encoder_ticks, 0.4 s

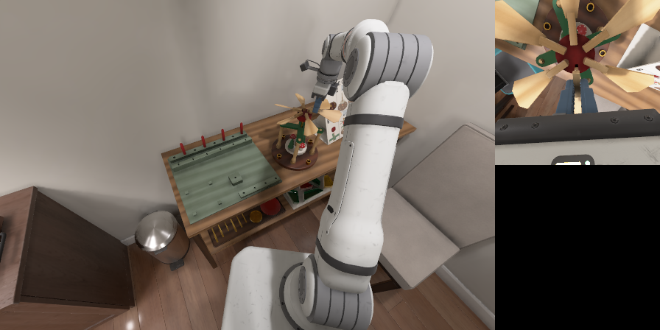R joints 3 37 76 0 67 -70, 685 -35 290, 0 0 -100, 92 -39 0, 9. Torso joints 532. Camera -2 159 776, 61 7 -79, 12 -99 0
2084,2467,2910,2046,2815,1252,9,532

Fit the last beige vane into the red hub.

2082,2472,2911,2046,2809,1253,0,532
